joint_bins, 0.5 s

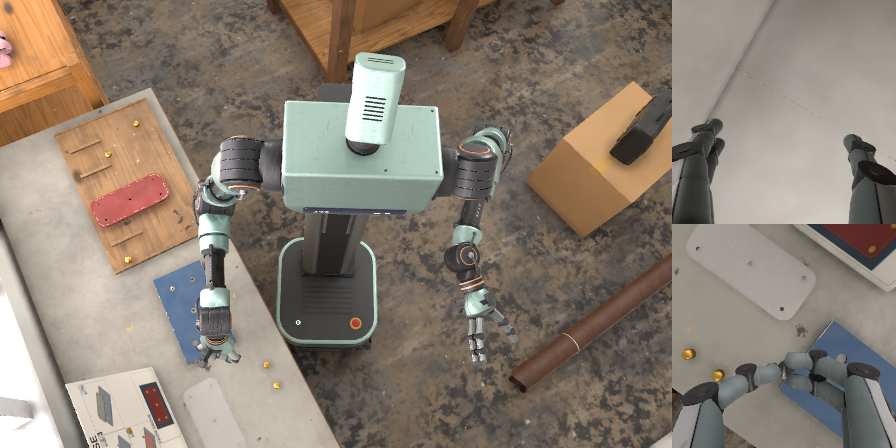R joints -16 19 108 12 -79 118, 383 -334 946, 22 -7 -97, -37 -93 -2, 5, tips 0 -13 129, 12 9 131, -12 9 131. L joints -48 25 136 -58 -40 19, 384 371 1171, 90 36 -23, -43 78 -45, 126, tips 0 75 145, 12 -74 147, -12 -74 147. Torso joints 945. Base. Camera 607 -118 2539, -37 6 -93, 0 100 7

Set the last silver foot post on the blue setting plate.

129 170 88 187 128 118 0 128 128 128 128 128 128 128 128 128 127 129 128 127 127 130 255 128 128 128 128 128 128 128 128 128 128 128 128 128
